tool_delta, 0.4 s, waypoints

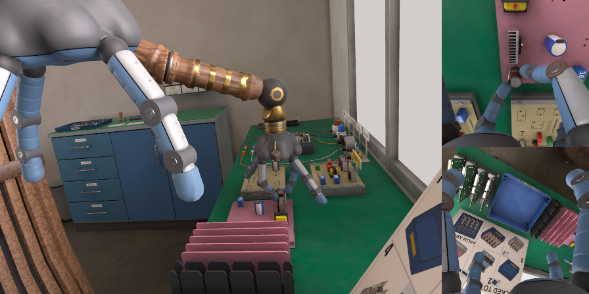R -135 89 301, 0 100 0, 48 0 87, 195, tips 0 -110 179, 109 0 179, 0 109 179, -109 0 179. L 123 378 861, 0 100 0, -82 0 -57, 28, tips 0 24 179, 146 0 158, 0 -24 179, -146 0 157. Base. Camera 428, -3 25 97, 99 13 0

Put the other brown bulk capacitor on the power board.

R500500500500500500500 L500500503500500500477t500489495i498500502m500515493r502500502 B500500500
